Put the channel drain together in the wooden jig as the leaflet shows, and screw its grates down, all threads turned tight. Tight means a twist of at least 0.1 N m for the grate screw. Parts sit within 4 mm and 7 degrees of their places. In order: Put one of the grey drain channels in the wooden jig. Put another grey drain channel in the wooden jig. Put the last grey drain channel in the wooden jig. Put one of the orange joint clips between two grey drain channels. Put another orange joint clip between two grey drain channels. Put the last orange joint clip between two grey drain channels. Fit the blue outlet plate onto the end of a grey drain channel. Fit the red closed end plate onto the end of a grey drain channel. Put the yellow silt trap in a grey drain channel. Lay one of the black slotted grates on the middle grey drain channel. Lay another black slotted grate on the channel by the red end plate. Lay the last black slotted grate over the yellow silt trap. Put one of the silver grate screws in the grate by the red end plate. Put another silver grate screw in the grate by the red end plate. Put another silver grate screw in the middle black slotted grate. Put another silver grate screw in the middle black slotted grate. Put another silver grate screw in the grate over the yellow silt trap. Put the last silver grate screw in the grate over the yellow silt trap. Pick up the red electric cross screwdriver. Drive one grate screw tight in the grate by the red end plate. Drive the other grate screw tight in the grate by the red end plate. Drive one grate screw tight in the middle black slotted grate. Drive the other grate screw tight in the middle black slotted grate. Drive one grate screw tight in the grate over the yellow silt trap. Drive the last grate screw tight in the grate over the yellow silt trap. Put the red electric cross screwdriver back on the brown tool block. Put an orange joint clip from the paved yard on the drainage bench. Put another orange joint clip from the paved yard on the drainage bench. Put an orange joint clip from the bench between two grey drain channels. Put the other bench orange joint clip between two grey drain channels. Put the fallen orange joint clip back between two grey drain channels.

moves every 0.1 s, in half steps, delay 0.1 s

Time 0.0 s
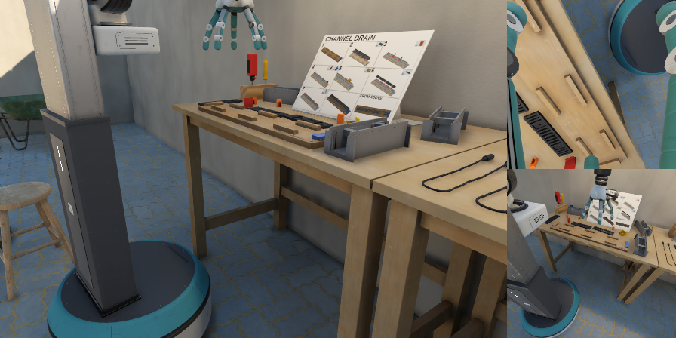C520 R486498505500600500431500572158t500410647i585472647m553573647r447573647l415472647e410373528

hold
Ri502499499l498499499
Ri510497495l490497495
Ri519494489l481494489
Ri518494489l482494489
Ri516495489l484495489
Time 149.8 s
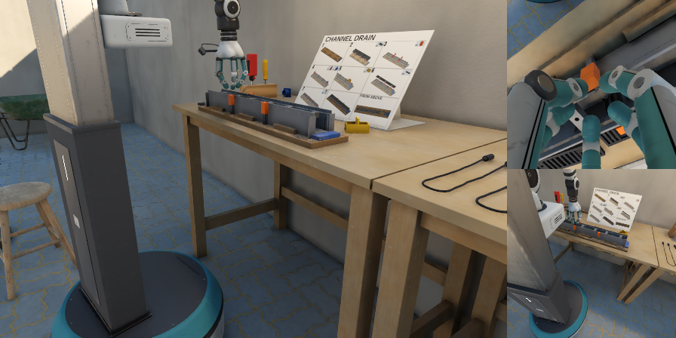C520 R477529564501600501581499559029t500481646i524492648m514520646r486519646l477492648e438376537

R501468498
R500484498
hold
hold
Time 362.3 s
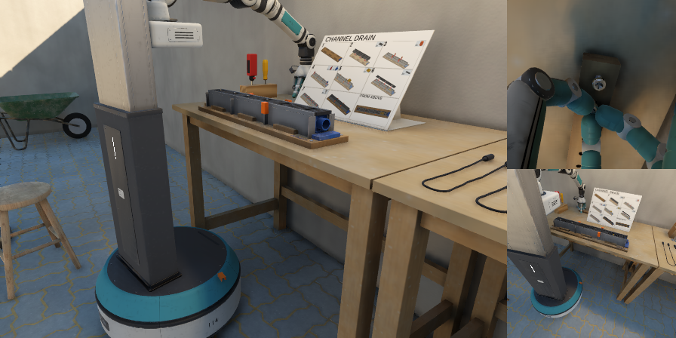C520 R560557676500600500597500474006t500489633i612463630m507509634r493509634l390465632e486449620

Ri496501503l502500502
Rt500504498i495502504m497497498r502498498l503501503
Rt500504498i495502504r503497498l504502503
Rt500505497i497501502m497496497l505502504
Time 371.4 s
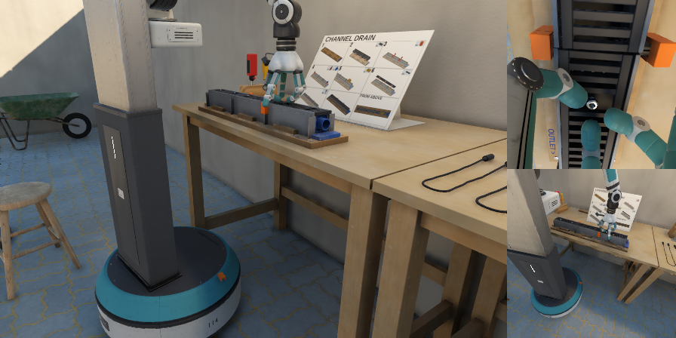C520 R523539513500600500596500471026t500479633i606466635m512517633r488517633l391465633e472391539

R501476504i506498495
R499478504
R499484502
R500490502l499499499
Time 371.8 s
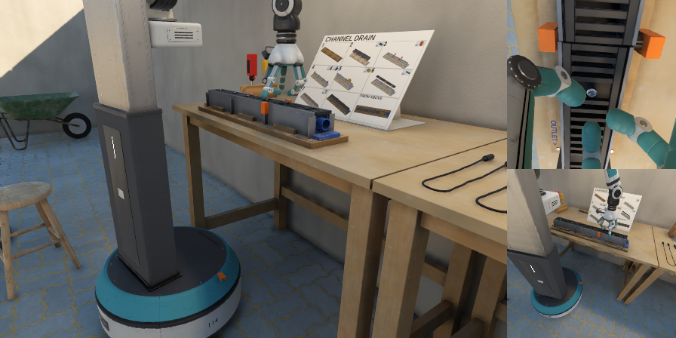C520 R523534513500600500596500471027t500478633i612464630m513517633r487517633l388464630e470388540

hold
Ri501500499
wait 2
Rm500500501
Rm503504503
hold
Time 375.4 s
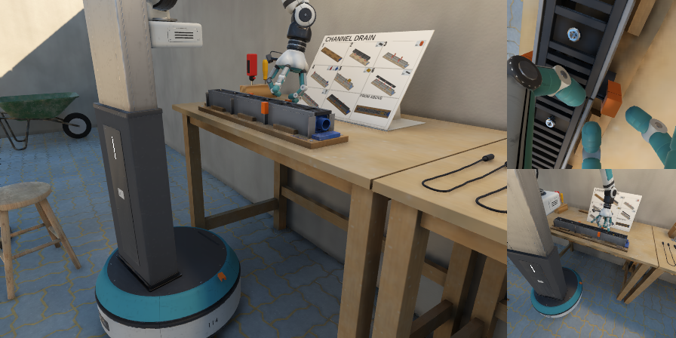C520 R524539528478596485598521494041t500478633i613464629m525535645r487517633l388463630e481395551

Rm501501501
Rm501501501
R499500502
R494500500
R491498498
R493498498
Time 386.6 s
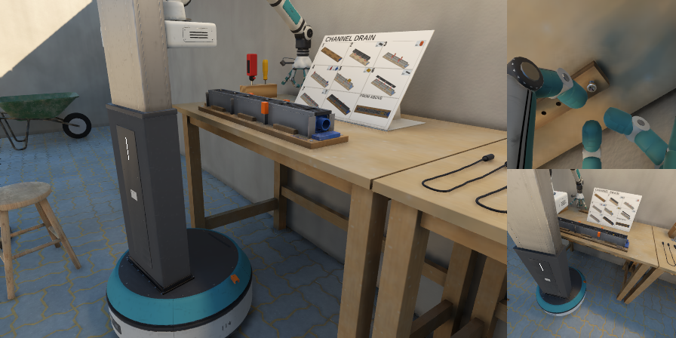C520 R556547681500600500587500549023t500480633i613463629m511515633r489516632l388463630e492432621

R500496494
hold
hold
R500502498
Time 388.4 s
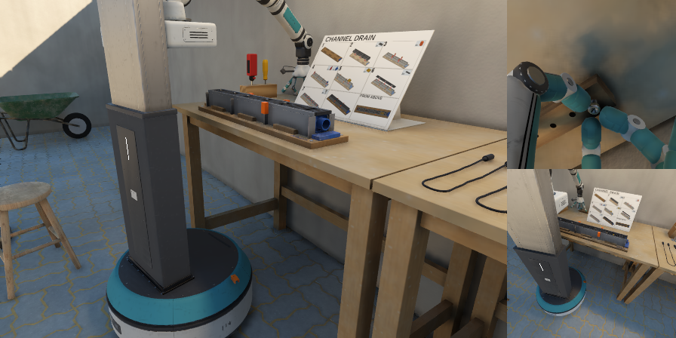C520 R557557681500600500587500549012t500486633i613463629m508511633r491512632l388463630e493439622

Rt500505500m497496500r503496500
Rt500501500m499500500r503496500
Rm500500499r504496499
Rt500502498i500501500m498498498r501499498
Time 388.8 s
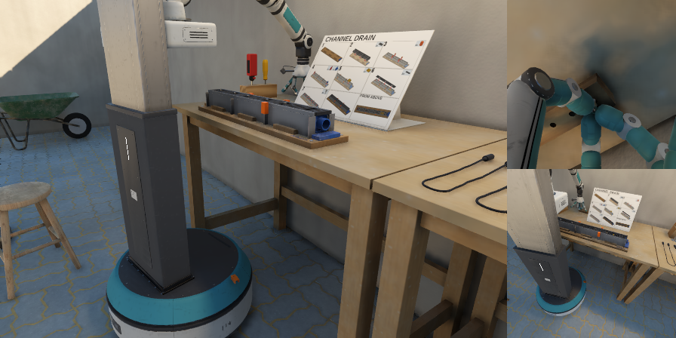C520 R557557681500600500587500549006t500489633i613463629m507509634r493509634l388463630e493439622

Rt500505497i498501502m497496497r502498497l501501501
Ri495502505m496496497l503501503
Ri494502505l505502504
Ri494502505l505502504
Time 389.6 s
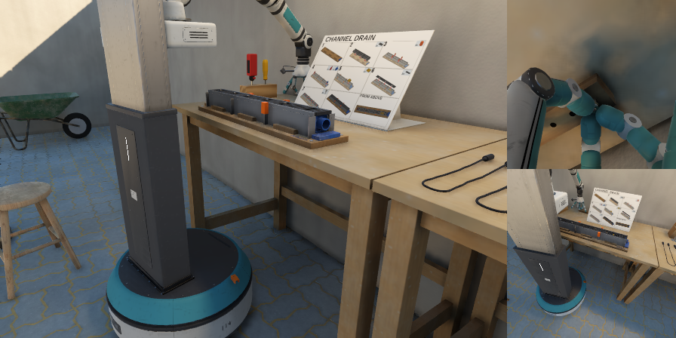C520 R557557681500600500587500549005t500490633i603467637m507509633r493508632l398467637e493439622

R500498498i498501501l503501502
R500494498
R500488498i497501502m496495496r503497497l504501503
R500482498t500505497i494501503r504496496l505502503
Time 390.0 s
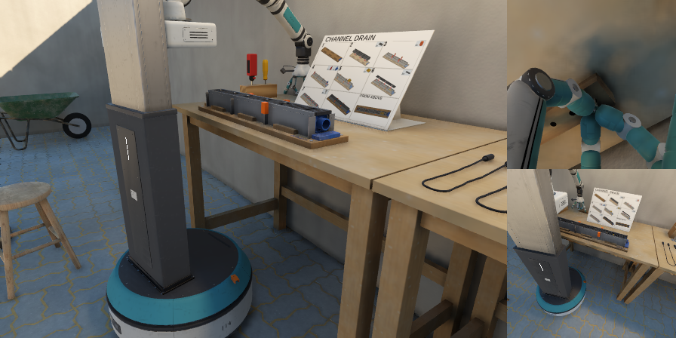C520 R557556681500600500587500549005t500490633i601468639m507509633r493508633l401468639e493438622

R499480496t500505496i493502504m496494495l506502504
R499478496i494502504l506502503
R500464498i494502503l506502503
R499446494500502500500
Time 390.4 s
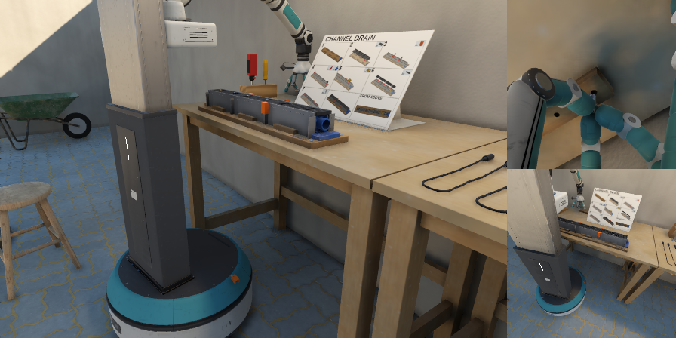C520 R557550681500600500587500549005t500490633i593470643m507509633r493508633l408470643e492434621

R490428476500506500500
R480418454500512500500i498501501l502500501
R471424427500516500500
R464438406500520500500
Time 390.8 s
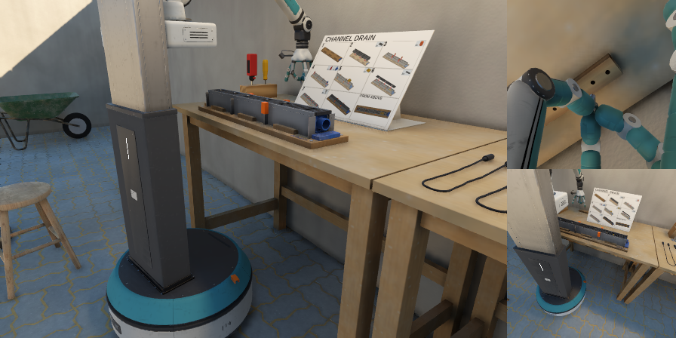C520 R553535671501600500591499542005t500490633i590471645m507509633r493508633l410471645e489414615

R463450394500522502500
R462458390499520502500
R463468388498518500500
R465472387498516500500
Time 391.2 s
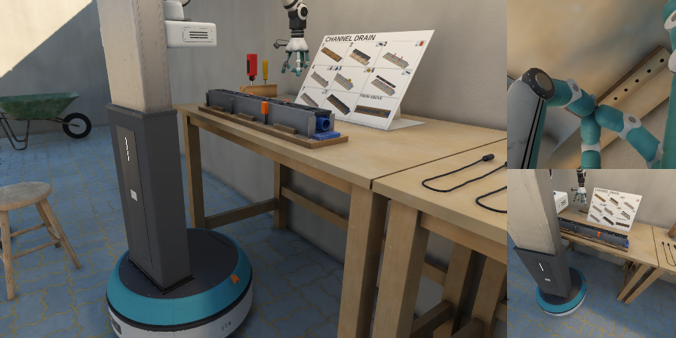C520 R544525648501600500596499527005t500490633i589471645m507509633r493508633l411471645e482394602

R468474384499512502500
R472478383499510502500
R478480382
R482480383500500500500
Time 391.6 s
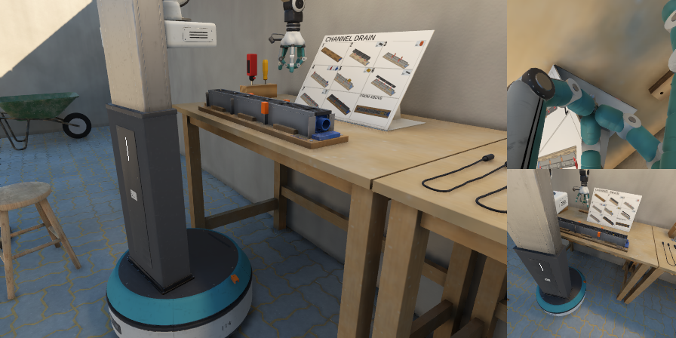C520 R538520622500600500598500520005t500490633i589471645m507509633r493508633l411471645e476383589

R486480382500494500500
R492482378498490500500
R495484377498486500500
R500486378498484500500
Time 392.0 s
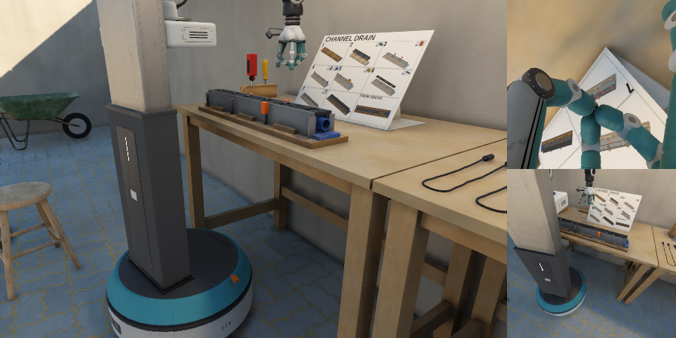C520 R535517599500600501597500525005t500490633i589471645m507509633r493508633l411471645e472378579

R504488379498480500500
R506488379498478500500
R506492379498478500500
R510492378498480499500
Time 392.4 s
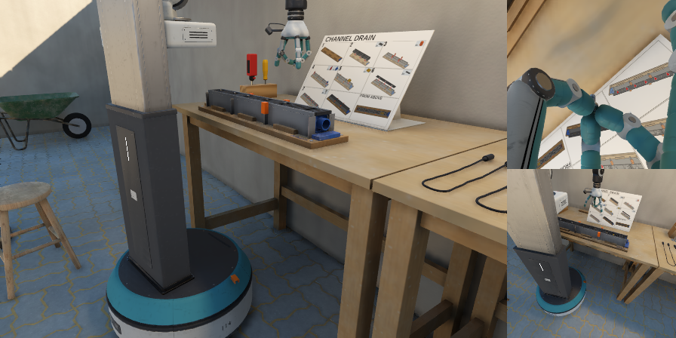C520 R536514569500600501591500541005t500490633i589471645m507509633r493508633l411471645e470375565

R510494378498480499500
R510496378498480500500
R508500378498482500500
R508502378498484500500
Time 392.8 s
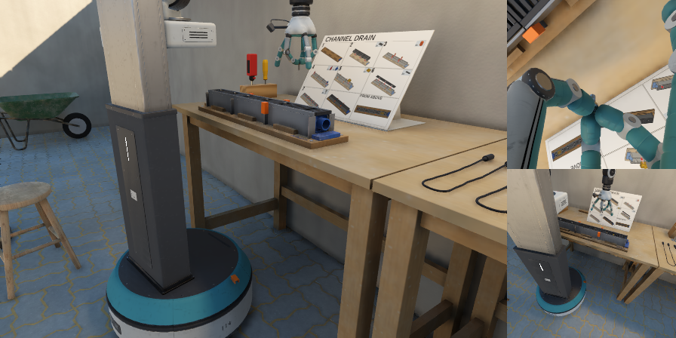C520 R537514543500600501584500554005t500490633i589471645m507509633r493508633l411471645e470375555

R508504378498484500500
R508506378498486499500
R507510381498488499500
R505516381498488500500
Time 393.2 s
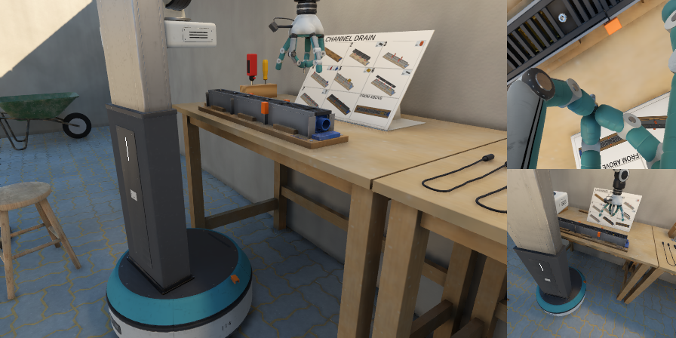C520 R539515516500600501578499563005t500490633i589471645m507509633r493508633l411471645e474379543

R505528383498490500500
R504538387498492500500m495495495r504495495
R503554408500492500500
R501566432500494498500
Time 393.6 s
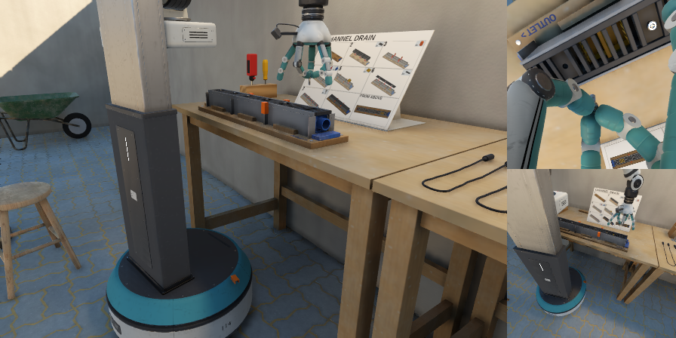C520 R539524492500600501573500568005t500490633i589471645m507509633r493508633l411471645e480389530

R501560463498498499500
R501544489
R500524502t500504497m496495496r504496496
Rm497496496r503497496
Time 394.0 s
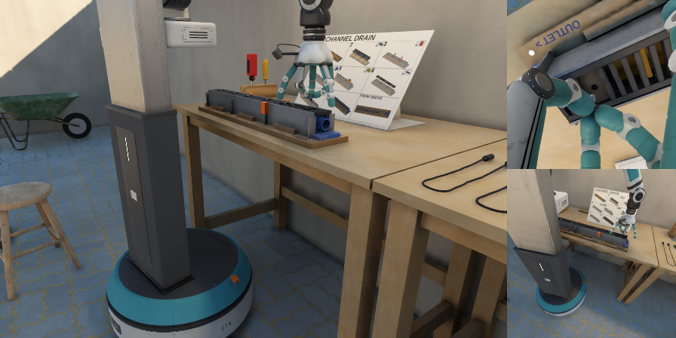C520 R539535487500600500573500569005t500490633i589471645m507509633r493508633l411471645e484395525

Ri501499500l499500500
Rm497496497
Rr503497497
hold
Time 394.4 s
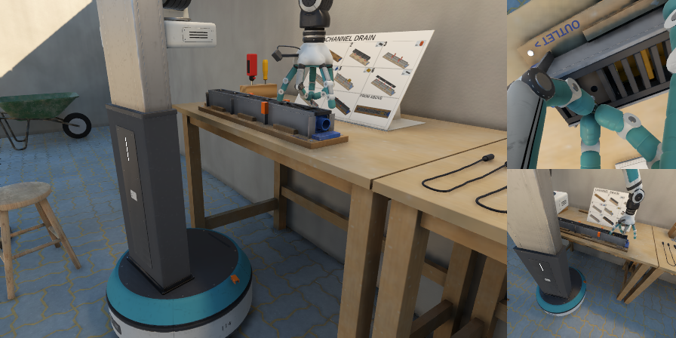C520 R539535487500600500573500569005t500490634i590470645m507508633r493508632l410470645e484395525

R499498504
R497498505
Rm496497497l501501500
Rm495497496
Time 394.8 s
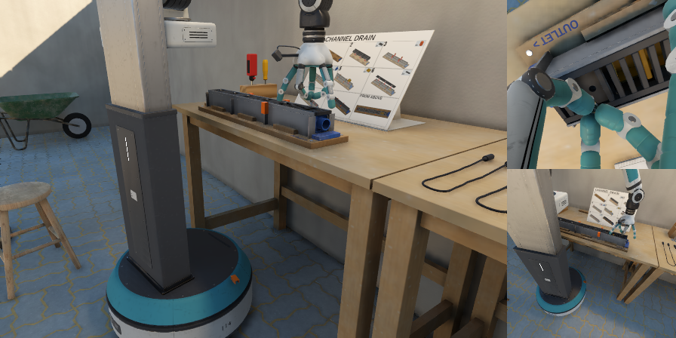C520 R539535487500600500573500569005t500490634i590470645m507508633r493508632l410471645e484395525

Rm496497497r503498498
Rl499500500
R498500500503500503500
R496504501506500509500
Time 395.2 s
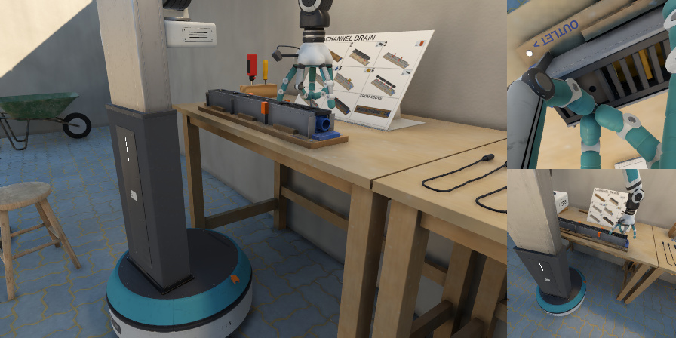C520 R539535487499600501573500569005t500490634i590470645m507508633r493508632l410471645e484395525

R498508500507500511500
R498510500
R499508502
R499506502
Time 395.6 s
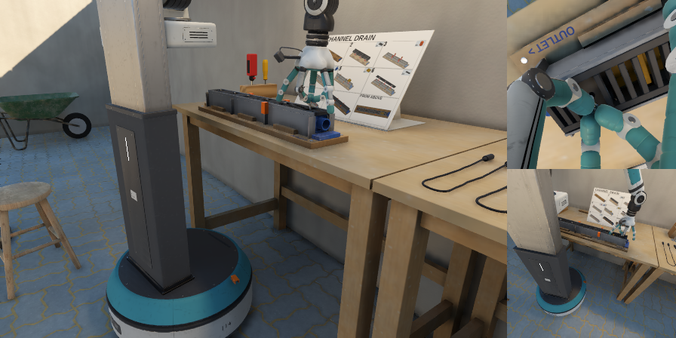C520 R539537487494600504573501569005t500490634i590470645m507508633r493508632l410471645e486398523

R499506502
R498506500
R499504502
R499502502
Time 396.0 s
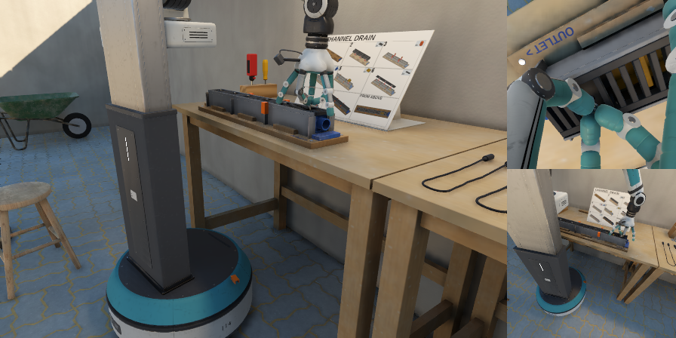C520 R539538487494600504573501569005t500490634i590470645m507508633r493508632l410471645e487399523

R499502502
R500502502
R500502502
R498502500i500500499m496496496r503499499l500499499
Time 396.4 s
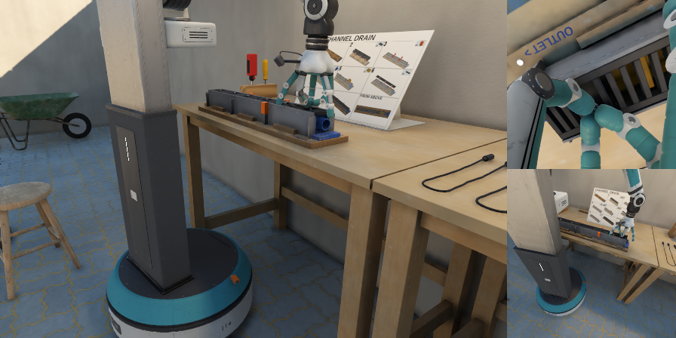C520 R539539488494600504573501569005t500490634i590470645m507508633r493508632l410471645e487400523

hold
hold
hold
R499502502
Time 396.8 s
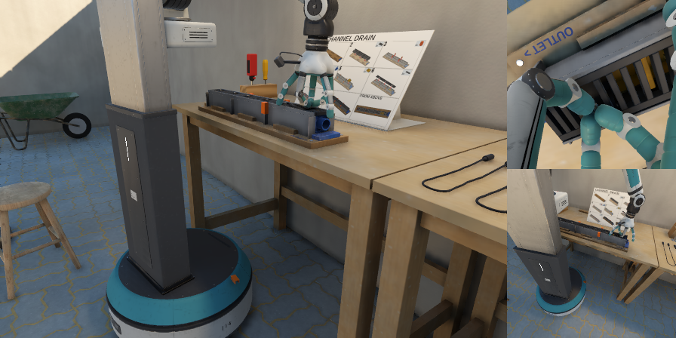C520 R539540487494600504573501569005t500490634i590470644m507508633r493508632l410470644e487400523

R498506500
R498506500t499505496i499500501r503498498l501501501
R498504500
hold
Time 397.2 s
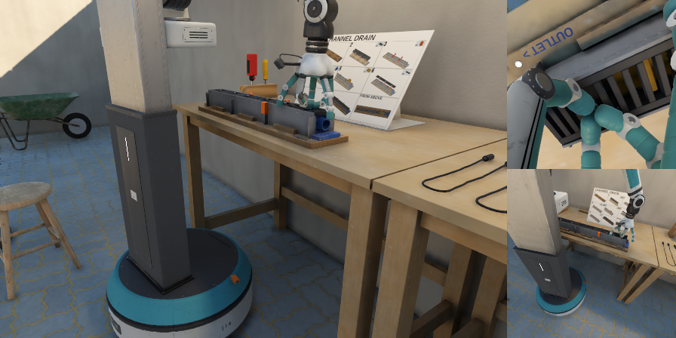C520 R539541487494600504573501569005t500491633i590470645m507508633r493509633l410471645e488401522

Rr504495496
Rm496495496
Rt500505496
Rt500504497m497496497r503496497
Rt500501499m499499499r501499499
R496500501t500499500m500501500r500501500
hold
Rt500498500m501501500r499501500
R499498502t500498500m501501500r499501500
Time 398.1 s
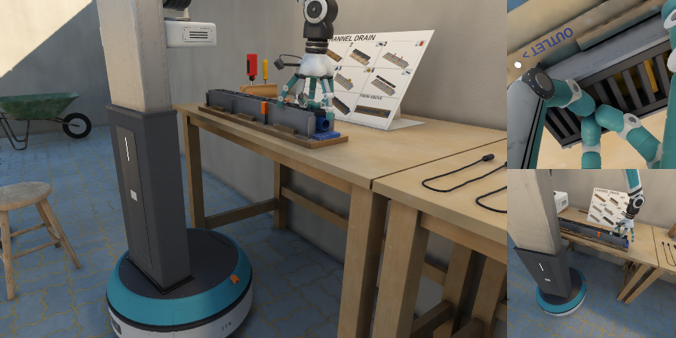C520 R539541487494600504573501569008t500490633i589471645m507509634r492511633l411471645e488401522

R499496502t500496500m502503500r498503500
R500492500t500493500i508498496m504505500r496506500l492497496
R500486500t500491500i513496492m505507500r495507500l485495491
R498480500497500497500t500492500i513496492m504506500l484495490
R497476503497500495500i513496491r499502500l486496490
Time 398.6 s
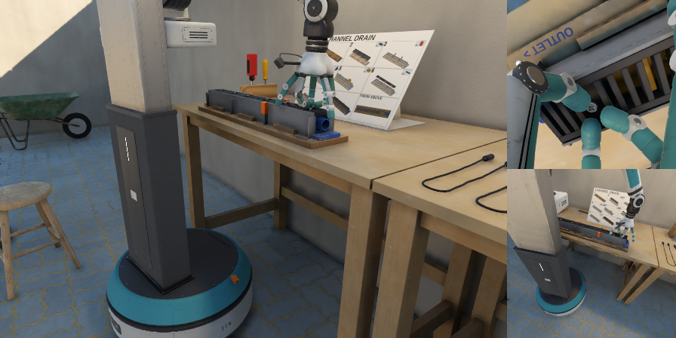C520 R539540487494600504573501569019t500483633i595469642m511514633r489515633l404469642e487400523

R499474502496500493500t500498500i510497493m501502500l490497492
R498476500496500493500i508498494l493498494
R498482500497500495500i506498495m500500499
R498490500
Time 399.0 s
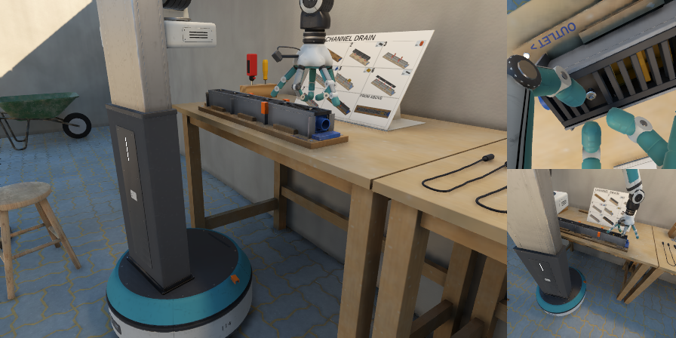C520 R539534487500600501573500569027t500478633i610464632m513517633r487517633l389464631e484395525

Rl499499499
R499498502
hold
hold
R489488505500508500500
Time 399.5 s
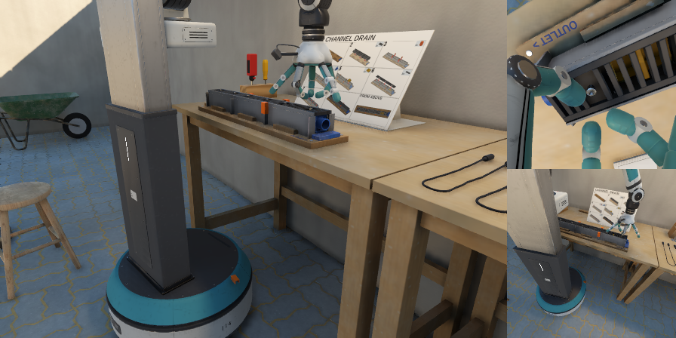C520 R539534488500600500573500569027t500478633i612463630m513517632r487517633l387463629e483394525

R478478510498518500500
R474476513498520500500
R478480512500516500500
R487488505500510500500
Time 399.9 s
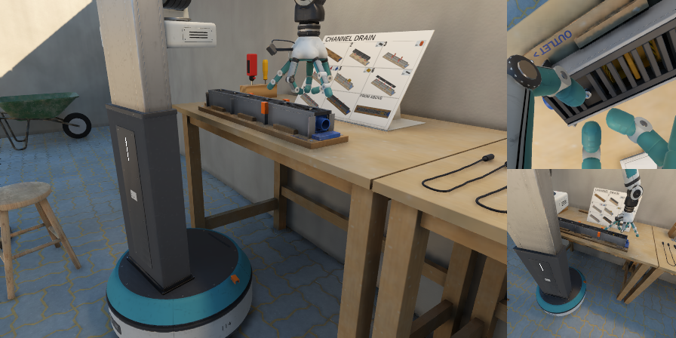C520 R535530489500600500580500560027t500478633i612463629m513517632r487517633l387463629e480390528

hold
hold
R500498502
hold
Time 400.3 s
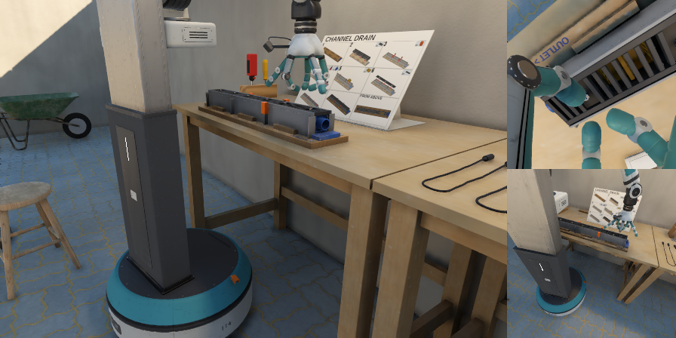C520 R534529490500600500582500557027t500478633i612463629m513517632r487517633l387463629e479389528

Rt500492506i497501503m505507507r495507506l503501503
Rt500473515i488504509m517524516r483524515l512504510
Rt500448516i479507515m530542516r470542516l521507515
Rt500447508i477508514m531543508r469543508l523508514
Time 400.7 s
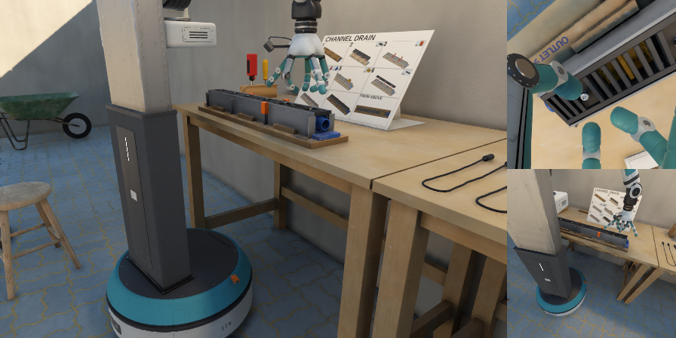C520 R534529490500600500582500557061t500461644i606466635m523531645r478531644l394465635e479389528

Rt500460499m525534499r475534499l517506509
Rt500479496i491503504
hold
hold
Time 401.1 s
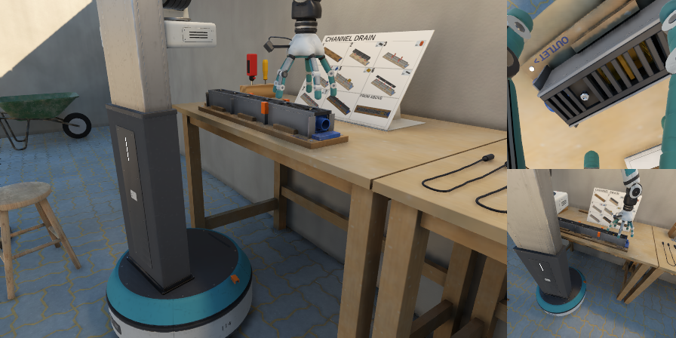C520 R534529490500600500582500557157t500413648i587472646m551570648r449570648l413472646e479389528

Rt500498499
R497498505t500506500i498500500m499499499r501499499l502501500
R493494522500494500500t500511500i495501500m497496499r503496499l505502500
R489488546500488500500t500512500i492502500m495494499r504494499l508502500
